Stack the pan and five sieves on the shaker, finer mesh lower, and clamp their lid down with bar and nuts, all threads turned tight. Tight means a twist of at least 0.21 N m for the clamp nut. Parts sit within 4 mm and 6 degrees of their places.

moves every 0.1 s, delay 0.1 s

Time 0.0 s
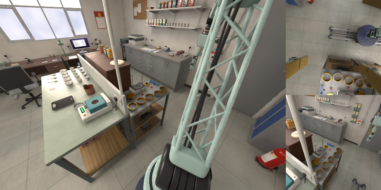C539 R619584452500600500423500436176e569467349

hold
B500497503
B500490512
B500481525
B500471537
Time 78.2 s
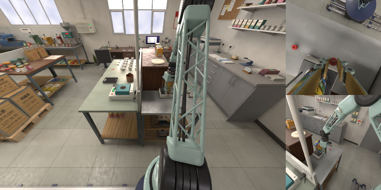C539 R570663465501600501404501472028e554492387

R493462497499482501500
R493463497499482501500
R493463498499482500500
R493462499499482500500
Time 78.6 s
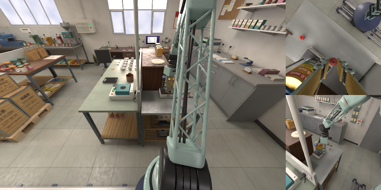C539 R566646463500600500416500446028e551483378

R492462501499483500500
R493462503499483500500
R493464506499482500500
R493464511500482501500
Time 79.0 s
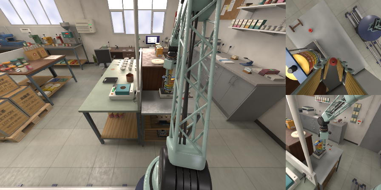C539 R563629464501600500434501425028e547476370

R494468517500483501500
R495472523499483500500
R496481531499482500500
R497490537500482500500
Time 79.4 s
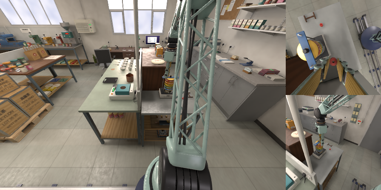C539 R561615472500600500457500410028e545475368

R499499540501483500500
R500503539501483500500
R501508538502483500500
R501512535502484501500
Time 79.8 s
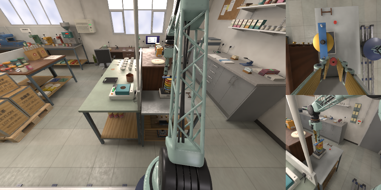C539 R560613489500600498483498401028e545484380

R500515524502489500500
R500516514502493500500
R500510505
hold
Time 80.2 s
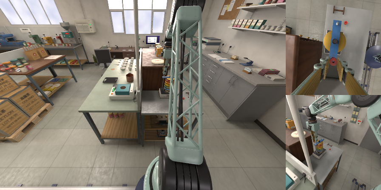C539 R560620498500600499499499400028e546493389

R500500500
hold
hold
hold
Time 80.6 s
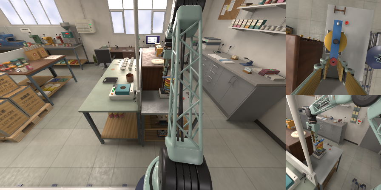C539 R560619498500600500499500400028e546493388

R500502500
R500505500
R500506500
R500505500
